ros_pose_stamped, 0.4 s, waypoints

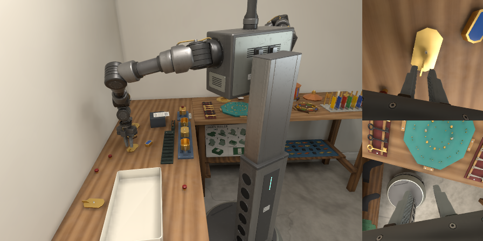R 440 -341 284, 0 0 -100, -1 -100 0, 40. L 435 522 48, 0 0 -100, -73 -68 0, 20. Base. Camera -756 787 762, 80 -42 -43, -48 -88 -4
right_pose: {position: {x: 0.4399, y: -0.3408, z: 0.2839}, orientation: {x: 1.000, y: -0.003, z: 0.002, w: 0.001}}
right_gripper: {position: 0.0400}
left_pose: {position: {x: 0.4351, y: 0.5215, z: 0.0481}, orientation: {x: 0.916, y: -0.401, z: -0.002, w: 0.001}}
left_gripper: {position: 0.0204}
base: {forward: 0.0000, left: 0.0000, turn_left: 0.000}

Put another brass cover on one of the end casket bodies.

right_pose: {position: {x: 0.4402, y: -0.3411, z: 0.2836}, orientation: {x: 1.000, y: -0.003, z: 0.002, w: 0.001}}
left_pose: {position: {x: 0.4354, y: 0.5211, z: 0.0256}, orientation: {x: 0.916, y: -0.401, z: -0.002, w: 0.001}}
